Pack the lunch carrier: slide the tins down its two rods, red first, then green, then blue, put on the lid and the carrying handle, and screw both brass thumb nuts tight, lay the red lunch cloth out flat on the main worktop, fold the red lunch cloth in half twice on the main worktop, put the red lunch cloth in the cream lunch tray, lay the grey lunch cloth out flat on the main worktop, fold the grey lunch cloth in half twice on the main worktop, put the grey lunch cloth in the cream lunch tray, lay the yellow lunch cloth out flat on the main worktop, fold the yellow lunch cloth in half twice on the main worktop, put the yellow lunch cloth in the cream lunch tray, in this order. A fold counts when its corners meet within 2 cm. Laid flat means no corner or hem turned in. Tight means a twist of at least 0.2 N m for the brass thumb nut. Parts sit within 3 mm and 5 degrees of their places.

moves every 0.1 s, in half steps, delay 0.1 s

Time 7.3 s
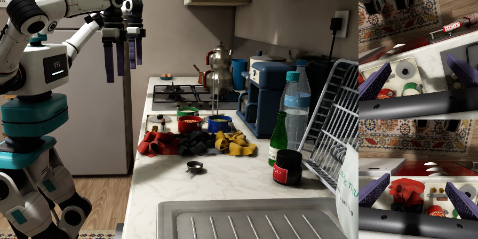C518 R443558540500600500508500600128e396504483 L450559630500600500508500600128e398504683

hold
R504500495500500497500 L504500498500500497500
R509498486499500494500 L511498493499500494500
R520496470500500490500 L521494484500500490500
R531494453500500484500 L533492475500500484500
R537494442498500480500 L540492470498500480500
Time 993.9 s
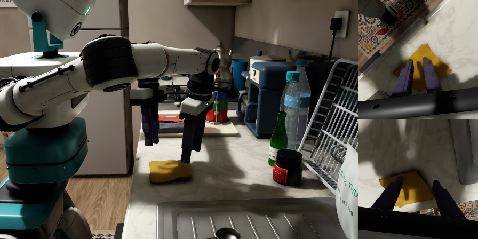C518 R508598459490599513456507410068e470526391 L480599485504599491552506585022e473539566

R496494476503530500500 L517498504497530497500
R495494475503530500500 L520498504497530497504
R495494475503530500500 L520498504497528497500
R496496476502530501496e477492474 L522500502497528497500
R495498478502528501500e478492477 L523498500497530497500
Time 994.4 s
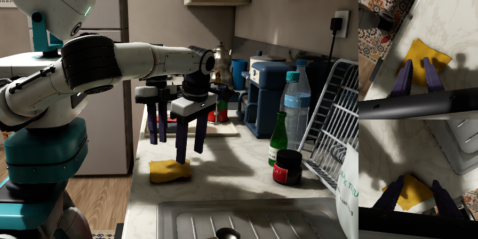C518 R507596452494598518432509427065e464525382 L485599486503599487574506567026e472542568

R495498478503528500500 L523498500497530497503
R495498478503530500500 L521500499497528497500
R495500481504530501500 L523502498497528497500
R492500481504528501500 L525504495497528497500
R492500481504528501500 L526508493496530499503
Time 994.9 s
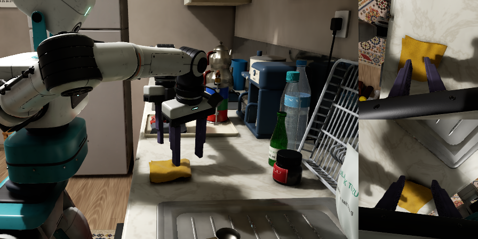C518 R506596447500598522415511449061e457524375 L491599486501599484590507544029e473545569

R492502481506530502500 L527510489496530499500
R490504481507530501500 L529512487496528499500
R488504483506528499500 L530514486497528497500
R487504484504528501500 L531514484497528497500
R490504487504522501500 L527512489497522497500
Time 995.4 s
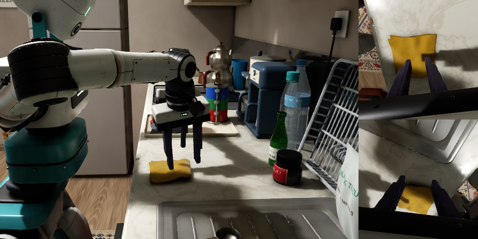C518 R503596441506596526404513475061e450527367 L499601483496598480598507517032e474549565

R493504492504516501500 L519510492497516497503
R495502496 L509504495
hold
L501500498500500500500
hold
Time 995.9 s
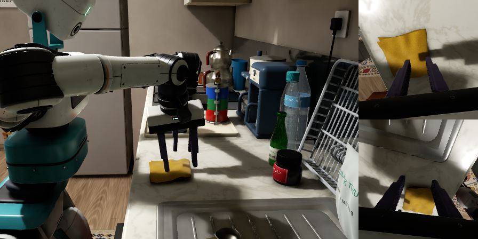C518 R502597439509596528402513488061e446528364 L503603481495598479600506505035e475551562

hold
hold
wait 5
L503504500
L504508498
L507512495
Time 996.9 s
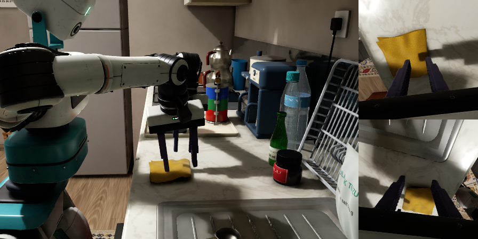C518 R502597439509596528402513488061e446528364 L503604481495598479600506505035e475551562

L509516495
L509520495498500499500e500502500
L508520496e500502500
R500500500 L507518498
L505518497
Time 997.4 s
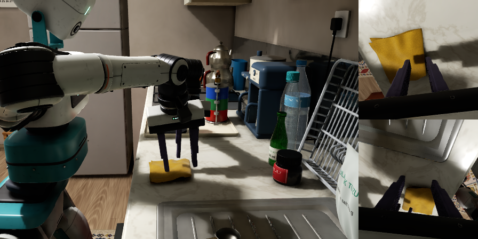C518 R501597439509596528402512488061e446528364 L506609480495598479600506504035e475552561

L504520498
L503522500501498498500
L503520500
L500518500
L500516500
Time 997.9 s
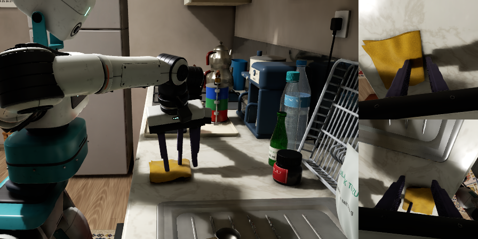C518 R502597439509596528402513488061e446528364 L507614479496598479600505505035e476555560

L500512500
hold
hold
L500500500
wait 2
L500504500
L500506500
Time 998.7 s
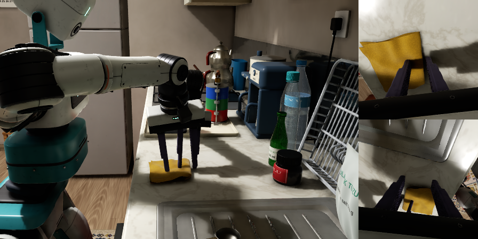C518 R502597439509596528402513488061e446528364 L506616479496598479600505505035e475556560

L500508497
L500508497
L500508497
L498510499
hold
L498508499500500500495
hold
L496508499500500500492
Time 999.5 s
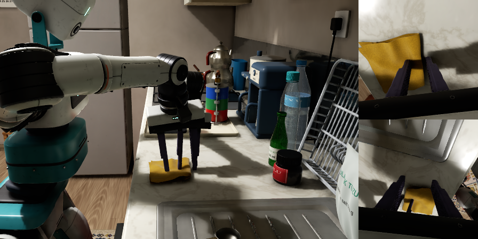C518 R501597439509596528402513488061e446528364 L506617479496598479600505505035e476557560

L493508499
L493506499500500500488
L497508500
L497508500500500500495
L494508501
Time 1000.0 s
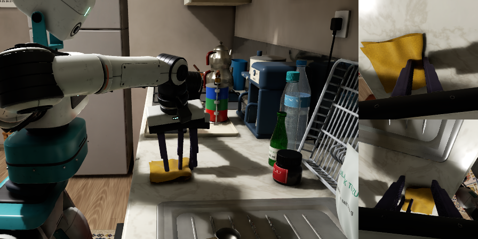C518 R501597439509596528402513488061e446528364 L505617478496598479600505505018e475557560

L494508501500500500496
L494508501
L494508501
hold
hold
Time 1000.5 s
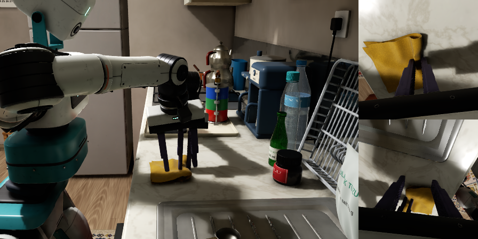C518 R502597439509596528402513488061e446528364 L504617478496598479600505505014e475557561

hold
L497508500500500500493
L496506502500500500493
L493504502502500501493
L492504501
L493504499
L494504501500502500495
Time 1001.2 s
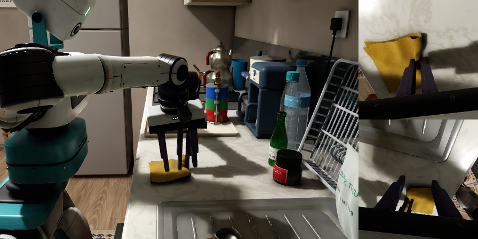C518 R502597439509596528402513488061e446528364 L503617478496598479600505506011e475557561

L496504499500502500495
L497504500500500500495
L499504502500500500495
hold
hold
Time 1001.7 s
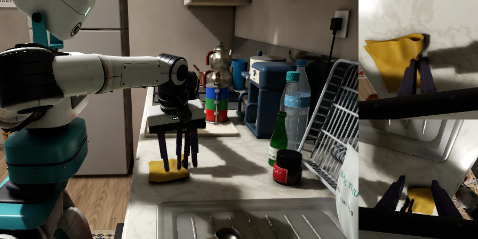C518 R502597439509596528402513488061e446528364 L503617478496598478600505505009e475557562

L500496500
L502490501502500501500
L507488501502496501500
L514488501500494500500
L523492503500492500500
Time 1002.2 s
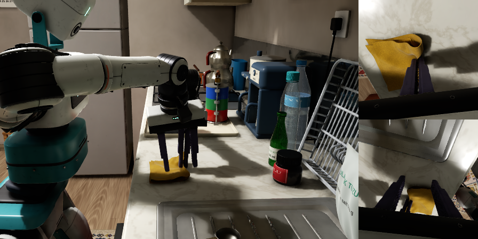C518 R502597439509596528402513488061e446528364 L504615479496598479600505507003e475557561

L529496506500490500500
L529500506500490500500
L529500506500488500500
L529500508500486500500
L528500510500484500500
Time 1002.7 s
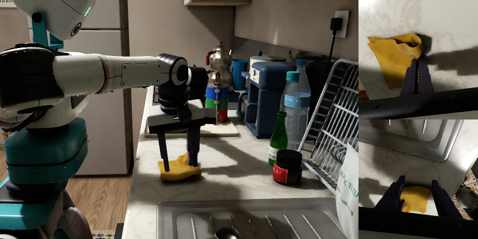C518 R502597439509596528402513488061e446528364 L511614480498598479598506517003e476556559

L527500511501482498500
L526500513501480498500
L523500513500480500500
L521500515500480500500
L521502515500480500500
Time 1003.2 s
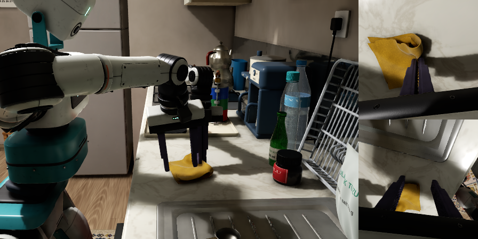C518 R502597439509596528402513488061e446528364 L518614484502598479594506534003e476556560

L521502515500480500500e499490507
L519500515500478500500e500490510
L517498517501478498500
L517500517501478498500
L517500517500478500500
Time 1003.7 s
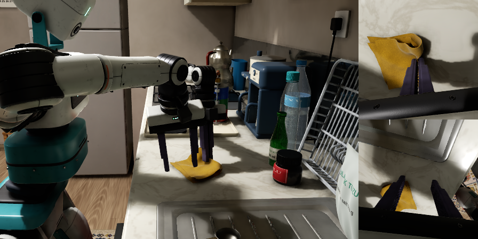C518 R502597439509596528402513488061e446528364 L523614488506598480585505552003e475554561

L516500518500478500500
L516500518500480500500
L515500520500480500500
L514500521500478500500
L512500520500478500500
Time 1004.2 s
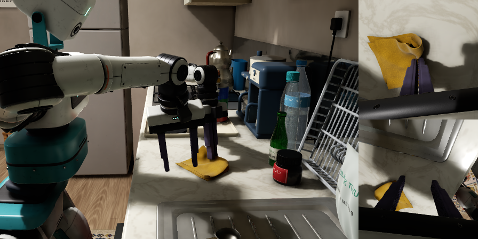C518 R502597439509596528402513488061e446528364 L528614493510598482573506568003e475554564

L512500520500478500500
L511500522501478498500
L510500523501478498500
L508500522500478500500
L508500522500480500500
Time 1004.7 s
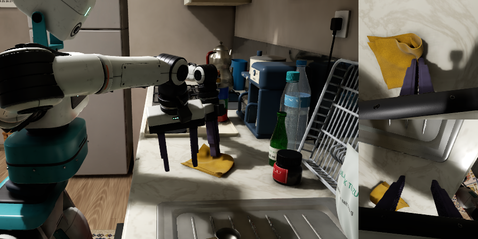C518 R502597439509596528402513488061e446528364 L531614499514598484557505582003e474554567

L508500522500480500500
L507500523500478500500
L504500524500478500500
L502500523500478500500e496494515
L502500523500478500500e494492513
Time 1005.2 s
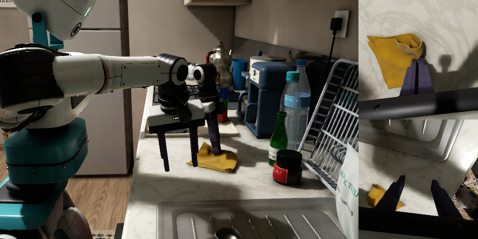C518 R502597439509596528402513488061e446528364 L532614505517598487539505592003e473554571

L501502524500478500500e496496515
L501502524500478500500e494500513
L501500524500480500500e496496512
L500500526502482501500
L501498527500484500500
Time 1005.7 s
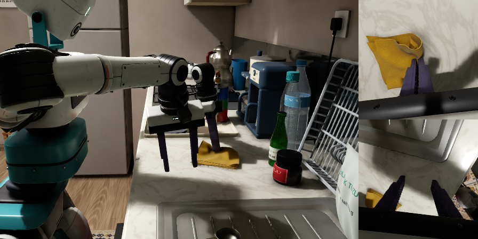C518 R502597439509596528402513488061e446528364 L533615512519598491520505598003e471553574

L501498527500488500500
L499500527500490500500
L499500527500488500500
L499498527500488500500
L497498529500490500500
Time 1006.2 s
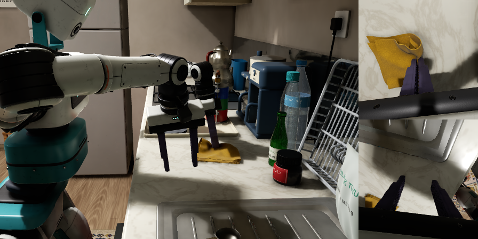C518 R502597439509596528402513488061e446528364 L533614519520598493508505600003e469553579

L497498529500490500500
L497498529502490501500
L499498527502492501500
L499498527500496500500
L499498530500496500500
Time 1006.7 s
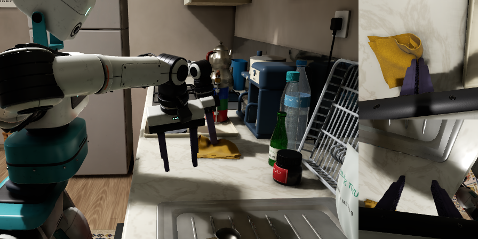C518 R502597439509596528402513488061e446528364 L532614527520598496499505600003e467553584

L497498529500496500500
L499496527500496500500
L499496527
L499496527500498500500
L498498522500496500500e493494512
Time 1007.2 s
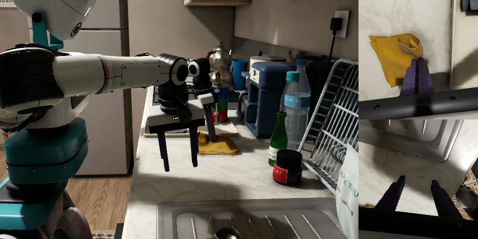C518 R502597439509596528402513488061e446528364 L532613535521598496496505600003e464553589

L499498514e495492506
L499498507
hold
hold
hold
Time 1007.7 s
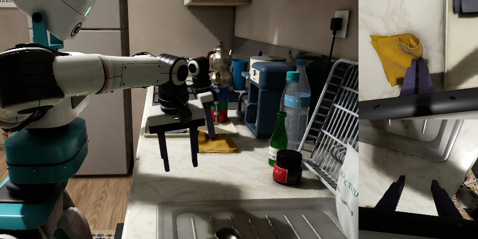C518 R502597439509596528402513488061e446528364 L531612538521598496495505600003e462552591

hold
L502500504
L502496510
L503492515503500500500
L505492519
L504492521503498500500
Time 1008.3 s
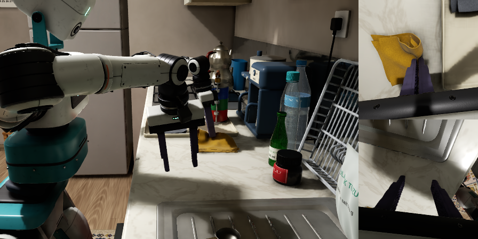C518 R502597439509596528402513488061e446528364 L532611539521598497495504600003e462551591

L504492521501498498500
L504492521503500497500
L504494521
L501496521503498500500
L502496523503498500500
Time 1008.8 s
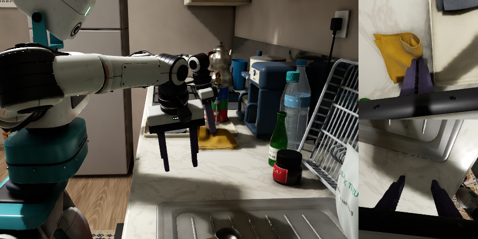C518 R502597439509596528402513488061e446528364 L533609545522597499495502600003e460551593

L502496523504500498500
L501498521
L501498521503500497500
L502498523
L501498524503500500500
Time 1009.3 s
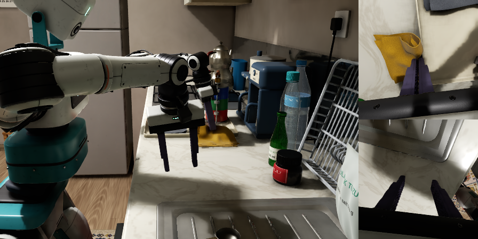C518 R502597439509596528402513488061e446528364 L533609551524597502494500600003e458551596

L500498523504500498500
L501498521
L501500521501500498500
L501500521503500500500
L500502523504500498500
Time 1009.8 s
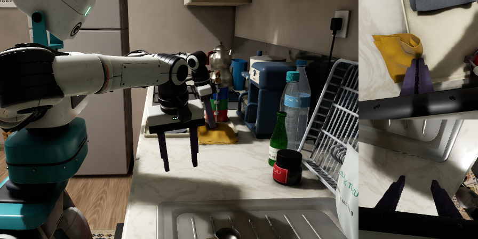C518 R502597439509596528402513488061e446528364 L533608557525597504494498600003e456551599

L501502524e488496511
L500502523503500497500e488494511
L498500522
L498504522504500498500
L500504523
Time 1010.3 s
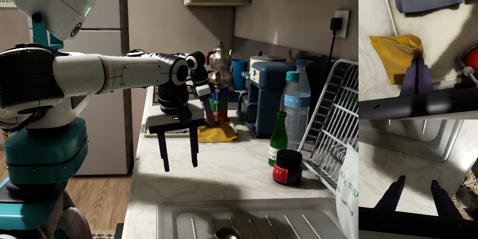C518 R502597439509596528402513488061e446528364 L533609564527596506494495600003e453550601

L498506522503500500500
L498504519
L498504512501500498500
L499502504
L499500502
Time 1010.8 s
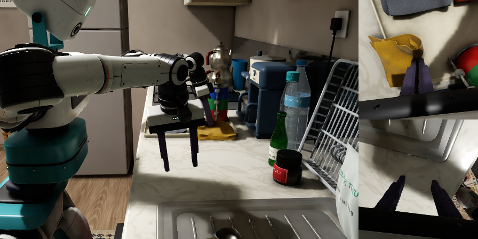C518 R502597439509596528402513488061e446528364 L533610569528596508494493600003e451551603

hold
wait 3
L500500503
L501500506
L498502509
L497502510501500498500
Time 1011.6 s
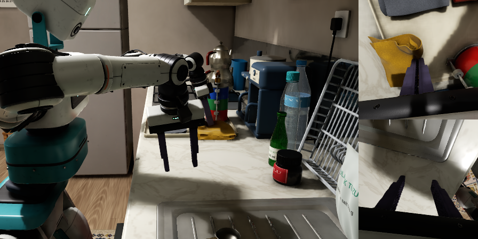C518 R502597439509596528402513488061e446528364 L533610570529595508494493600003e450551604

L498502512
L498502512
L500504510
L500502510501500498500
L498502512
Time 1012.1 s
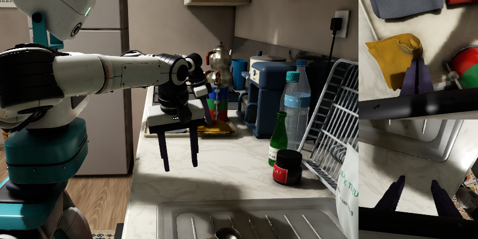C518 R502597439509596528402513488061e446528364 L532611573529595509494492600003e448551605

L498502512
L498504512
L498504512501498498500
L498504512
L500504510
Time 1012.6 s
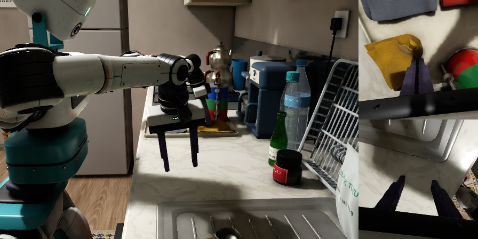C518 R502597439509596528402513488061e446528364 L532611576530595510494492599003e447552607

L500504510
L498504512501500498500
L498504512
L498504512
L500504510503500500500
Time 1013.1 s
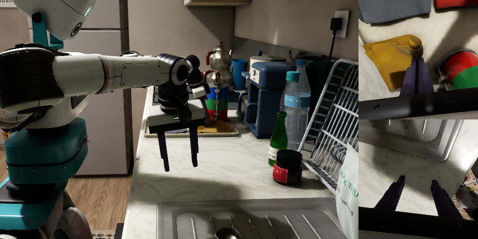C518 R502597439509596528402513488061e446528364 L531612579531594511493491599003e445553608

L498506509
L498506509
L500506510
L500504510501500498500
L499502507
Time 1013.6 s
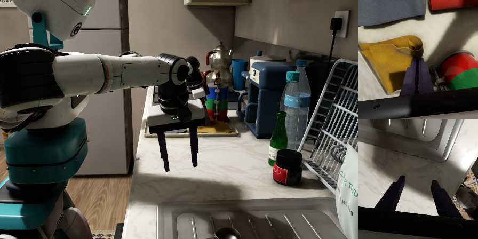C518 R502597439509596528402513488061e446528364 L531614581531594512494490599003e444553609

hold
hold
L500502500
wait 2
L500500503
L500500503503500500506
L499500504504502501500
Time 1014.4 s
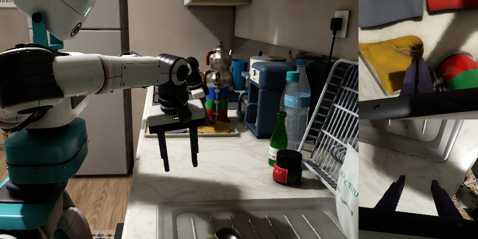C518 R502597439509596528402513488061e446528364 L531614582532594512493489599003e443553609

L499500504504502501512
L499500507506500499500
L499500507507500501518
L501498506507500501500
L501498506506500499503
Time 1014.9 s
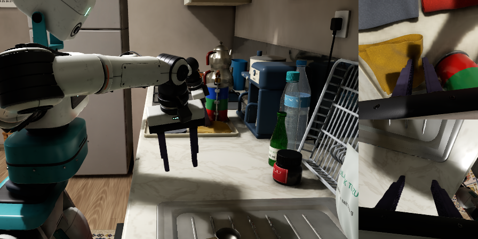C518 R502597439509596528402513488061e446528364 L531614584531593517494484599021e444553609

L499500504
L499500504503500500500
L500500503
hold
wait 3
L499494502
